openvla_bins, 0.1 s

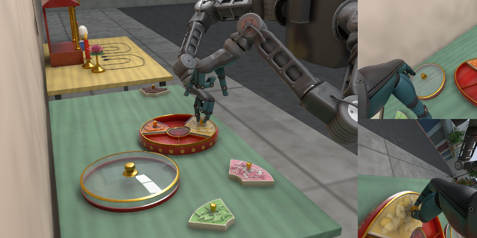R 89 1 1523, -13 99 10, 82 16 -55, 4, tips 16 33 124, 16 58 125, 7 45 62, -10 43 56. L 80 -78 1162, -8 89 45, 98 -2 21, 72, tips 15 12 123, 15 -106 124, 6 -44 75, -10 -40 66. Base. Camera 648, -3 -92 -38

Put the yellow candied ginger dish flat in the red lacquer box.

128 128 128 128 128 128 0 128 128 128 128 128 128 128 128 128 128 128 128 128 128 128 128 128 128 189 128 128 128 128 128 128 128 128 128 128 128 128 128 128 128
